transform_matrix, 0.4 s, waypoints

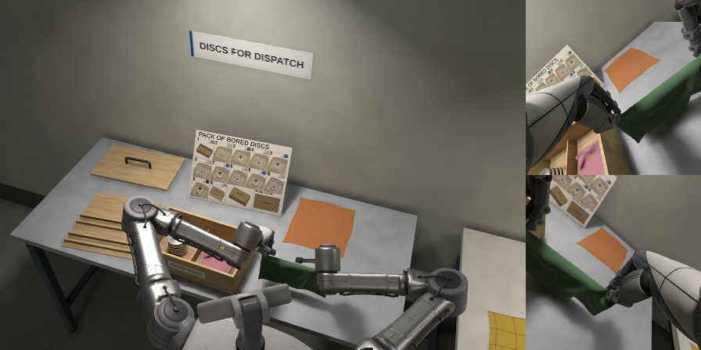R 561 -82 169, 0 -1 -100, 100 7 0, 0, tips 17 44 135, 22 58 137, 6 55 136, -11 52 132. L 563 126 169, 0 0 -100, -100 9 0, 0, tips 18 -49 132, 24 -62 136, 6 -57 134, -11 -55 132. Base. Camera -464 -180 1539, 70 22 -68, 32 -95 2
right matrix: -0.067 0.998 0.002 0.561 0.998 0.067 -0.011 -0.082 -0.012 0.001 -1.000 0.169; gripper: 0.000; thumb: 0.017 0.044 0.135; index: 0.022 0.058 0.137; middle: 0.006 0.055 0.136; ring: -0.011 0.052 0.132
left matrix: -0.091 -0.996 0.000 0.563 -0.996 0.091 -0.003 0.126 0.002 -0.001 -1.000 0.169; gripper: 0.000; thumb: 0.018 -0.049 0.132; index: 0.024 -0.062 0.136; middle: 0.006 -0.057 0.134; ring: -0.011 -0.055 0.132
base: 0.000 0.000 0.000

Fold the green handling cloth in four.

right matrix: -0.068 0.998 -0.002 0.563 0.998 0.068 -0.008 -0.083 -0.007 -0.003 -1.000 0.166; thumb: 0.021 0.074 0.120; index: 0.021 0.037 0.128; middle: 0.006 0.045 0.131
left matrix: -0.091 -0.996 0.000 0.565 -0.996 0.091 0.000 0.125 0.000 0.000 -1.000 0.168; thumb: 0.021 -0.069 0.122; index: 0.023 -0.046 0.129; middle: 0.006 -0.053 0.132; ring: -0.011 -0.056 0.132
